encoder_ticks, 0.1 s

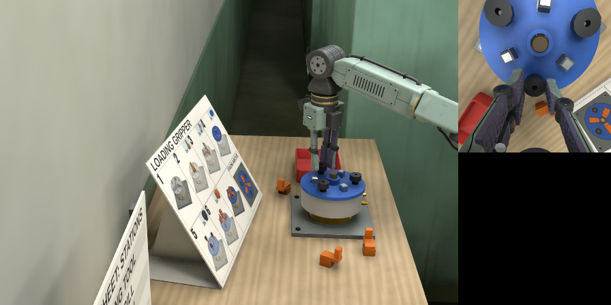R joints -84 113 75 97 -115 -102 -162, 633 244 992, -1 1 -100, 58 81 0, 26. Torso joints 586. Base. Camera 291 1678 1656, 34 -85 -40, -93 -38 0
1090,3338,2902,3149,736,892,200,26,586,0,0,2048

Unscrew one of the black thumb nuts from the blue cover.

1089,3339,2901,3147,733,892,188,17,586,0,0,2048
